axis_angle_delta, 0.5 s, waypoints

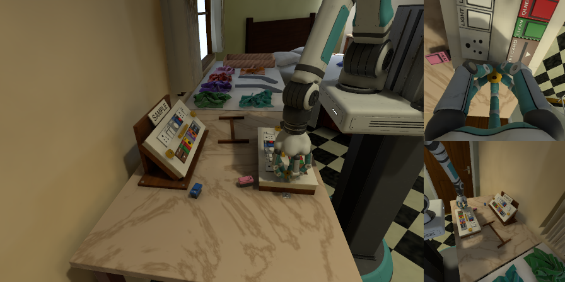R 317 292 849, 0 0 -100, -70 71 1, 25, tips 0 -19 146, 18 -6 147, 12 17 146, -12 18 146, -20 -6 146. Base. Camera 443 863 1294, 16 -85 -51, -99 -16 -5

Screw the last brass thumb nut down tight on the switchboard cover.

position: 0.0 -0.1 0.0; rotation: 0.00 0.00 -1.00 45.6; gripper: 1.0; thumb: 0.0 1.2 -0.7; index: -2.0 0.6 -1.2; middle: -1.1 -1.5 -1.1; ring: 1.3 -1.6 -1.2; little: 1.9 0.6 -1.1
base: 0.0 0.0 0.0
